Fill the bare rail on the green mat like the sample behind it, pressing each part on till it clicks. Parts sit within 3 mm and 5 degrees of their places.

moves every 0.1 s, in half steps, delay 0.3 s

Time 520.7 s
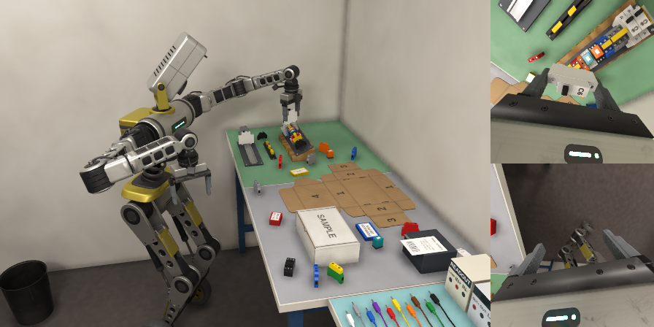C526 R449687559500600500411500454110e386647526 L541679731501600500575499566079e480649761

L390500558499538502500
L393504557499548502500e393516541
L395516556499554502500e384512529
L405540550499536502500e373492518
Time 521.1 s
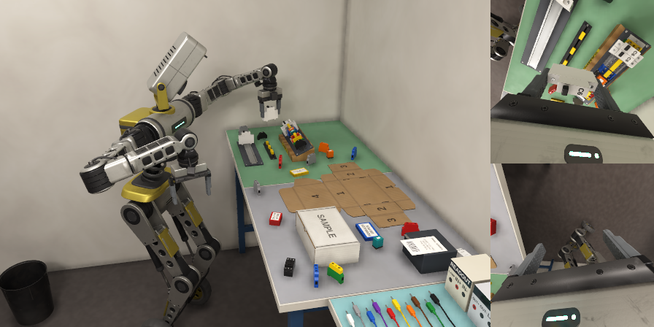C526 R449687559500600500411500454110e386647526 L519679742501600500589499546079e463651772

L418562544499514502500e374468508
L447568530e408464499
L477562514
L494538505
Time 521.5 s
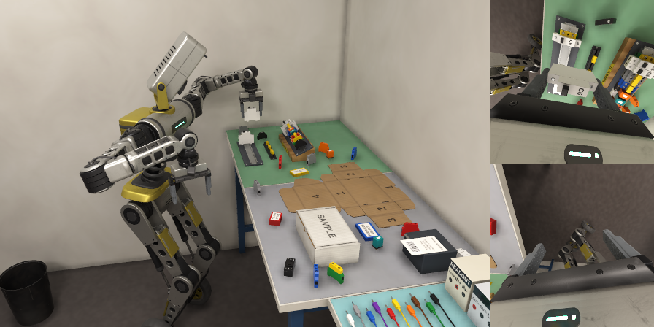C526 R449687559500600500411500454110e386647526 L497686753501600499598499518079e436652778

hold
hold
hold
hold
